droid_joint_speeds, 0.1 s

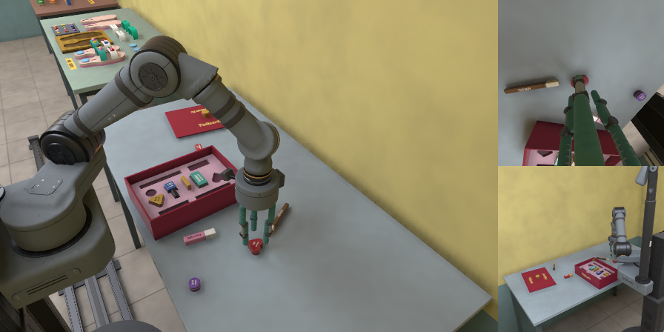R joints -52 90 44 93 -14 50 -25, 474 -126 54, -1 1 -100, -44 -90 0, 44. Torso joints 720. Base. Camera 152 -615 755, 41 66 -63, 85 -53 0

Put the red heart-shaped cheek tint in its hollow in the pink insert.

[-0.01, 0.01, -0.01, 0.01, 0.00, -0.01, 0.00, 0.66, 0.000, 0.000, 0.000, 0.00]
